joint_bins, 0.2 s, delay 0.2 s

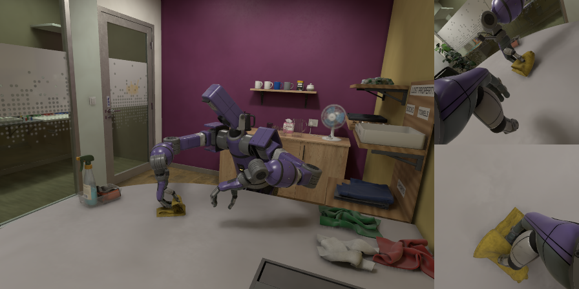R joints 123 13 -89 58 98 -91 75, 570 1 48, -64 37 -67, 58 -33 -74, 13, tips 16 33 125, 21 61 126, 4 61 125, -13 56 122. L joints 86 72 -41 107 105 -61 -32, 517 252 114, 10 -15 -98, -54 83 -18, 47, tips 15 -16 125, 21 -78 126, 4 -78 126, -12 -79 121. Torso joints 267. Base. Camera 1330 910 617, -74 -64 -22, -66 75 4

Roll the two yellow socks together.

127 127 127 125 126 130 126 27 128 127 128 128 128 128 128 128 128 128 128 128 128 128 128 128 128 128 128 123 128 128 128 128 128 128 128 128 128 128 128 128 128 128 128 128
